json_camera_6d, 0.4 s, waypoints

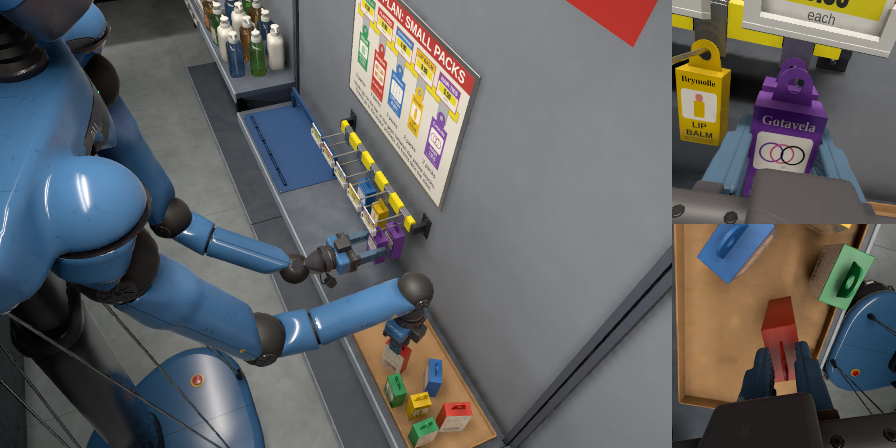R 149 279 1205, -4 65 76, -68 54 -50, 22. L 103 49 1335, 92 -27 29, 39 71 -59, 53. Base. Camera 1988, 4 -65 -76
{"right": {"position": [0.149, 0.279, 1.205], "rotation": [0.731, 0.537, -0.421, -0.681, 0.535, -0.500], "gripper": 0.022}, "left": {"position": [0.103, 0.049, 1.335], "rotation": [0.042, -0.654, -0.755, 0.393, 0.706, -0.590], "gripper": 0.053}, "base": [0.000, 0.000, 0.000]}

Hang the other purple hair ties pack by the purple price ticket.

{"right": {"position": [0.149, 0.280, 1.205], "rotation": [0.731, 0.539, -0.419, -0.682, 0.540, -0.494], "gripper": 0.000}, "left": {"position": [0.103, 0.049, 1.335], "rotation": [0.042, -0.654, -0.755, 0.385, 0.708, -0.592], "gripper": 0.068}, "base": [0.000, 0.000, 0.000]}
